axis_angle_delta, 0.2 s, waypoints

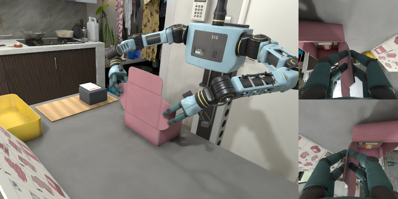R 587 -135 975, 28 68 -67, -96 24 -16, 0, tips 18 -7 130, 19 7 130, -19 7 131, -19 -6 131. L 585 159 974, 29 -68 -67, 95 25 16, 0, tips 19 7 130, 19 -7 130, -19 -7 130, -19 7 130. Base. Camera 1120 561 1334, -66 -63 -40, -72 69 8

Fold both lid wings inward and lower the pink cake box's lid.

right position: -1.0 0.3 0.1; rotation: 0.13 0.41 -0.90 9.4; thumb: 0.0 1.5 -0.8; index: 0.0 -2.3 -1.4; middle: 0.0 -2.4 -1.4; ring: 0.0 2.5 -1.5
left position: -1.1 -0.3 0.0; rotation: -0.14 0.36 0.92 10.3; thumb: 0.0 -1.4 -0.7; index: 0.0 2.2 -1.3; middle: 0.0 2.3 -1.4; ring: 0.0 -2.3 -1.3
base: 0.0 0.0 0.0
